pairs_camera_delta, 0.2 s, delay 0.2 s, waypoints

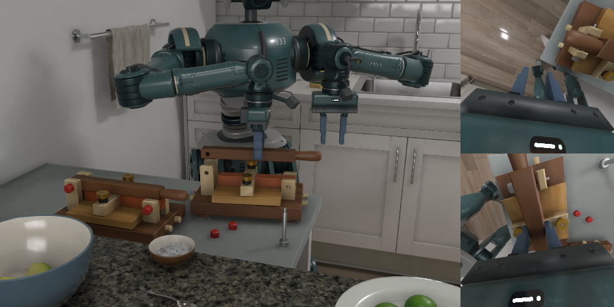R 72 -3 1273, 2 95 31, -16 31 -94, 30. L 263 -37 1311, 1 95 31, -99 -2 10, 35. Base. Camera 543, -1 -95 -31

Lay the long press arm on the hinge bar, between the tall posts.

R: position x=+1 y=+2 z=+1 grip=-5 | L: position x=-1 y=+0 z=+0 | base forward=+0 left=+0 turn_left=+0.0
